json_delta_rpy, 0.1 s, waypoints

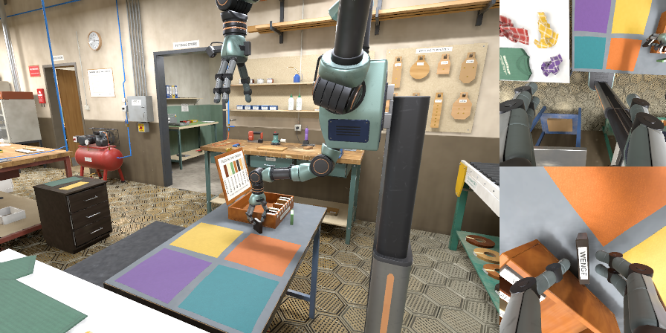R 484 -192 858, 0 0 -100, 59 81 0, 37, tips 0 -28 145, 12 27 147, -12 26 147. L 315 328 1462, 0 0 -100, 0 -100 0, 126, tips 0 75 145, 12 -74 147, -12 -74 147. Base. Camera -45 986 1458, 42 -87 -24, -90 -44 0

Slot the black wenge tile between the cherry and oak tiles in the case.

{"right": {"position": {"x": -0.3, "y": 0.0, "z": 0.0}, "rotation": {"roll": 0.1, "pitch": -0.1, "yaw": -0.7}, "grip": 0.30, "thumb": {"thumb_x": 0.0, "thumb_y": -0.1, "thumb_z": 0.0}, "index": {"index_x": 0.0, "index_y": -0.2, "index_z": 0.0}, "middle": {"middle_x": 0.0, "middle_y": 0.4, "middle_z": -0.5}}, "left": {"position": {"x": 0.1, "y": -0.3, "z": 0.0}}, "base": {"forward": 0.0, "left": 0.1, "turn_left": 0.0}}
